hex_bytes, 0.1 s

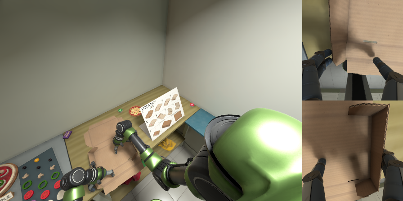R -199 812 395, 12 99 10, 83 -16 54, 126, tips 0 -76 145, 12 73 147, -12 73 147. L -290 806 178, -3 100 1, 83 2 55, 100, tips 0 59 145, 12 -58 147, -12 -58 147. Base. Head -33 41. Camera 1700, 0 66 75, 100 0 0

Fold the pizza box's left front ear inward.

8008008008008008001418008008008008008008008008007DD8927F68067EC800352800800800800800800800800800800800800800800
